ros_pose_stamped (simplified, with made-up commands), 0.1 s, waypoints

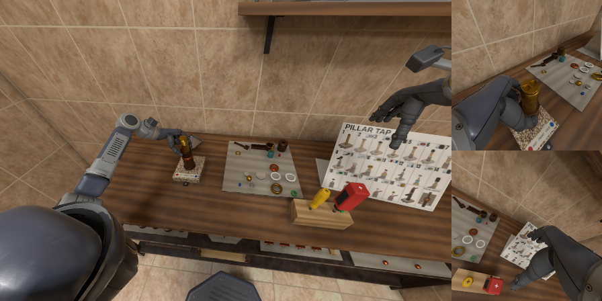R 531 -260 388, 0 0 -100, 100 0 0, 96, tips 15 -12 123, 21 106 124, 4 106 125, -13 107 122, -28 104 102. L 523 353 145, -11 -56 -82, -98 18 0, 32, tips 16 -14 124, 16 -78 125, 6 -44 62, -10 -42 56, -22 -42 51. Base. Head 18 44. Camera 112 26 615, 68 22 -70, 31 -95 0
right_pose: {position: {x: 0.5314, y: -0.2599, z: 0.3880}, orientation: {x: -0.707, y: -0.707, z: 0.001, w: 0.001}}
right_gripper: {position: 0.0960}
right_thumb: {thumb_x: 0.0149, thumb_y: -0.0120, thumb_z: 0.1231}
right_index: {index_x: 0.0211, index_y: 0.1056, index_z: 0.1242}
right_middle: {middle_x: 0.0039, middle_y: 0.1063, middle_z: 0.1253}
right_ring: {ring_x: -0.0125, ring_y: 0.1067, ring_z: 0.1216}
right_little: {little_x: -0.0281, little_y: 0.1044, little_z: 0.1022}
left_pose: {position: {x: 0.5226, y: 0.3526, z: 0.1451}, orientation: {x: 0.610, y: -0.734, z: 0.189, w: 0.230}}
left_gripper: {position: 0.0324}
left_thumb: {thumb_x: 0.0162, thumb_y: -0.0140, thumb_z: 0.1243}
left_index: {index_x: 0.0157, index_y: -0.0784, index_z: 0.1254}
left_middle: {middle_x: 0.0063, middle_y: -0.0444, middle_z: 0.0625}
left_ring: {ring_x: -0.0102, ring_y: -0.0417, ring_z: 0.0562}
left_little: {little_x: -0.0219, little_y: -0.0419, little_z: 0.0510}
base: {forward: 0.0000, left: 0.0000, turn_left: 0.000}
head: {pan: 0.315, tilt: 0.767}

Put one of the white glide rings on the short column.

right_pose: {position: {x: 0.5314, y: -0.2599, z: 0.3880}, orientation: {x: -0.707, y: -0.707, z: 0.000, w: 0.001}}
left_pose: {position: {x: 0.5227, y: 0.3528, z: 0.1672}, orientation: {x: 0.609, y: -0.734, z: 0.191, w: 0.232}}
left_gripper: {position: 0.0368}
left_thumb: {thumb_x: 0.0157, thumb_y: -0.0102, thumb_z: 0.1243}
left_index: {index_x: 0.0152, index_y: -0.0820, index_z: 0.1254}
left_middle: {middle_x: 0.0063, middle_y: -0.0424, middle_z: 0.0695}
left_ring: {ring_x: -0.0102, ring_y: -0.0407, ring_z: 0.0602}
left_little: {little_x: -0.0219, little_y: -0.0409, little_z: 0.0540}
base: {forward: 0.0005, left: 0.0006, turn_left: -0.001}
head: {pan: 0.306, tilt: 0.769}
